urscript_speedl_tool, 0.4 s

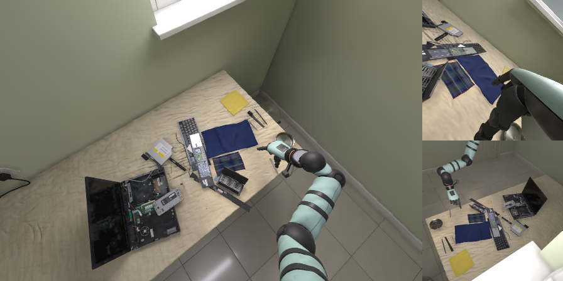R 277 778 236, 0 100 0, -59 0 81, 72, tips 15 -12 123, 26 105 125, 5 44 74, -11 40 67, -27 37 60. Base. Camera 1710, 0 93 38, 100 0 0

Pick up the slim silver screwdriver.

speedl(in_tool([0.000, 0.000, 0.000, 0.00, 0.00, 0.00]), a=5)
rq_move(65)
set_thumb([0.000, 0.000, 0.000])
set_index([0.000, 0.000, 0.000])
set_middle([0.000, 0.000, 0.000])
set_ring([0.000, 0.000, 0.000])
set_little([0.000, 0.000, 0.000])
set_base([0.041, -0.093, 0.003])
